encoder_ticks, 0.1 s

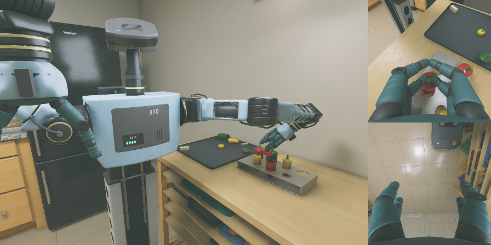R joints -11 133 39 107 -43 95 128, 382 -250 1219, 0 0 -100, 0 100 0, 112, tips 19 -66 131, 19 66 131, -19 66 131, -19 -66 131. L joints 95 15 98 80 44 105 29, 210 546 1021, -59 -40 -70, -57 82 1, 0, tips 19 5 130, 19 -8 130, -19 -10 132, -19 8 132. Torso joints 711. Base. Camera 717 -216 1330, -82 52 -23, 54 84 -1
1920,3565,2489,3260,1561,3130,3509,112,19,-66,131,19,66,131,-19,66,131,-19,-66,131,3130,2213,3166,2956,2551,3244,2379,0,19,5,130,19,-8,130,-19,-10,132,-19,8,132,711,0,0,2048

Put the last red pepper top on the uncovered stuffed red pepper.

1920,3566,2489,3259,1561,3131,3509,112,19,-66,131,19,66,131,-19,66,131,-19,-66,131,3150,2255,3207,2870,2542,3255,2449,0,19,3,129,19,-5,129,-19,-2,129,-19,2,129,710,0,0,2048
